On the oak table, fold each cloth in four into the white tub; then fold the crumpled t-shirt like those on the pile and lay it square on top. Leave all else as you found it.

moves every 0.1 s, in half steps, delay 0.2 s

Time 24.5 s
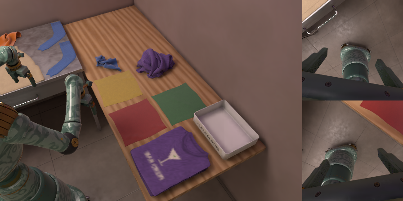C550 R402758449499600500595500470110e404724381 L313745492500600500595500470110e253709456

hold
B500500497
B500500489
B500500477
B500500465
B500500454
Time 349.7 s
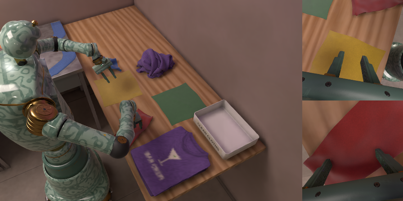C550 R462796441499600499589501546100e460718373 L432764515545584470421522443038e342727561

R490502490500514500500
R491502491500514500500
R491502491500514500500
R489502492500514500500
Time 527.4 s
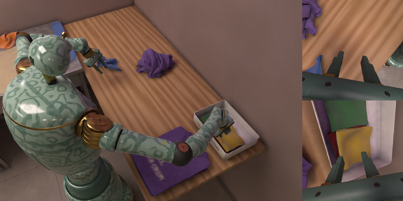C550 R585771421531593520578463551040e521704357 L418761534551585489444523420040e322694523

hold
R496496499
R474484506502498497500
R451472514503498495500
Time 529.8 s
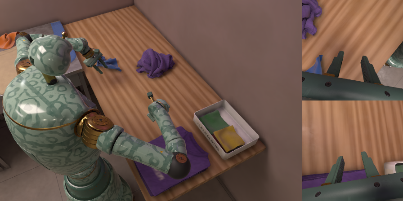C550 R498756445497583555576466555040e518701344 L418761534551585489444523420040e322694523

R497500500
R500500500
hold
B498505493
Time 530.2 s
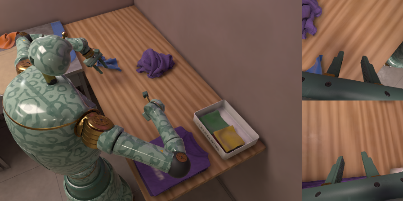C550 R493756446494582557576467556040e518703346 L418761534551585489444523420040e322694523

B496513481
B493523467
B490531456
B488538447
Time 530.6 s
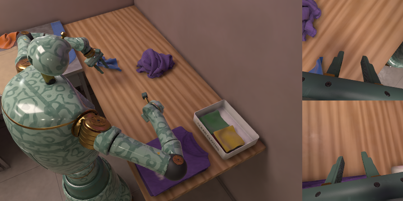C550 R492756444496582557578467553040e514703344 L420761534551585487441523422040e323694526

B487542442
B487542441
B488541442
B489538446
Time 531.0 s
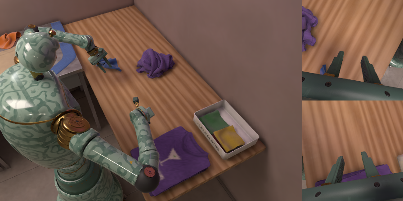C550 R482756435505582557585467540040e490703334 L424761536548585479430523433040e328694542

B490532456
B492524467
B495514481
hold
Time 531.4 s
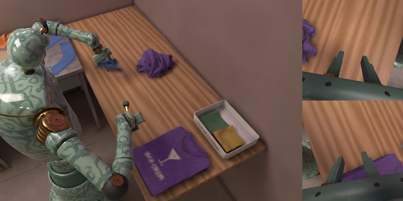C550 R472756429513582556590467527040e464703327 L430761537545585473421523443040e335694557

hold
hold
hold
hold
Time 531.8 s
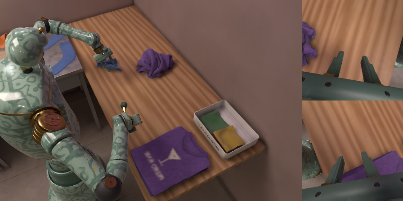C550 R470756428514582556591467525040e458703326 L431761537544585472420523445040e337694561

hold
hold
L482502526501488508500
L465506554501478516503
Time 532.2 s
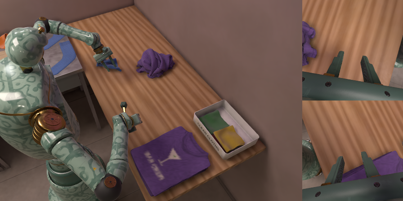C550 R470756428514582556591467525040e458703326 L430761537544585472420523445040e337694561

L458508563502472518500
L458508563503472519500
L460508565505472521500
L460508565503472519500
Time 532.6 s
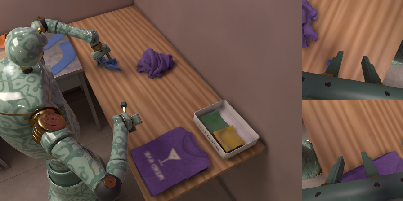C550 R470756428514582556591467526040e458703326 L424762547539590479427516433043e333693560

L458508563503472519500
L456506562503472519503
L456506562503472519500
L458508563503472519500
